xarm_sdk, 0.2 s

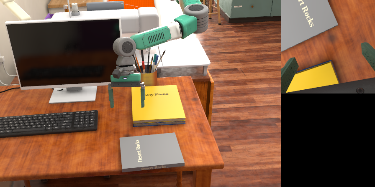R 591 -286 896, 32 -1 -95, -14 -99 -4, 110. Base. Camera 1714 -252 1582, -87 2 -50, 4 100 -4
arm.set_servo_cartesian([591.4, -285.8, 896.4, -177.5, -18.3, -9.0])
arm.set_gripper_position(850)
base.move(0.0, 0.0, 0.0)

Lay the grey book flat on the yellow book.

arm.set_servo_cartesian([639.4, -283.4, 866.9, -176.4, -24.0, -11.9])
base.move(-0.2, 0.0, 0.0)
